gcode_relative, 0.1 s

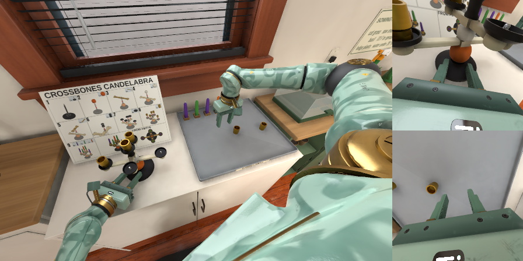R 449 -424 97, 1 1 -100, 21 98 1, 46. L 499 0 27, 57 -76 -30, -80 -60 0, 41. Base. Head -37 48. Camera 152 -47 552, 54 -40 -74, -60 -80 0

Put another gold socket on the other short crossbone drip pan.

T1 G91 G1 X-5.9 Y-17.9 Z-4.9 A-0.2 B0.1 C5.6 S46.5
T2 G91 G1 X0.0 Y0.0 Z0.0 A0.0 B0.0 C0.0 S40.3
